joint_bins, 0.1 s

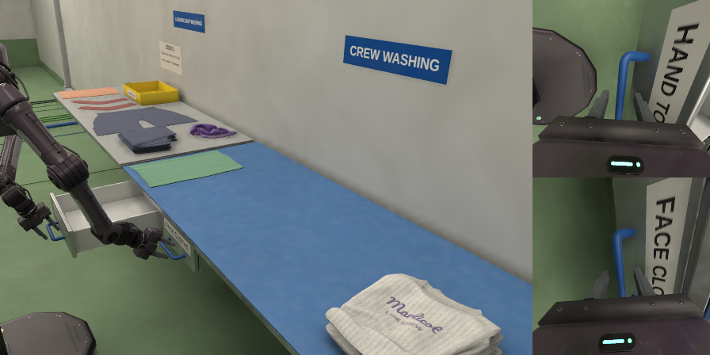R joints 30 29 -103 49 32 -22 0, 526 -256 696, 81 -1 -59, 59 -2 81, 45. L joints 24 29 -129 89 46 -60 -6, 185 115 699, 48 1 -88, 88 -1 48, 45. Torso joints 856. Base. Camera -20 -1670 1629, 53 75 -39, 82 -57 2

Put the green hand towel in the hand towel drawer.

128 129 128 130 128 127 128 104 128 128 127 129 129 128 128 104 128 128 128 128
